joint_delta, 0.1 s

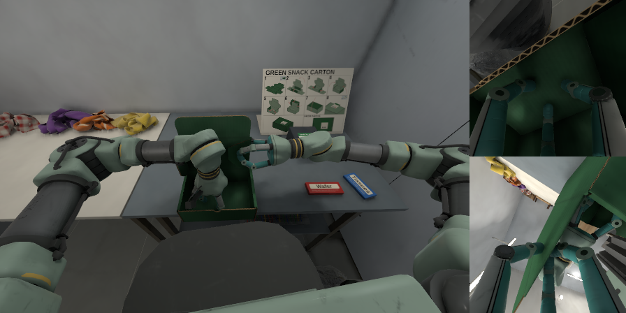R joints 76 61 -92 118 -14 30 -16, 436 -75 964, 11 99 -10, -99 11 2, 5, tips 0 -15 142, 6 5 140, -6 6 140. L joints 80 18 -86 119 -138 118 144, 375 19 818, 1 0 -100, 12 99 0, 47, tips 0 33 147, 26 -15 147, -27 -15 147. Torso joints 267. Base. Head -8 46. Camera 103 -15 1304, 69 -9 -72, -14 -99 0

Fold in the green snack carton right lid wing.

R500492503498499492498495t500508498i495495498m505495498 L490502493497496493499514t500504501i507495502m494495503 B500500500
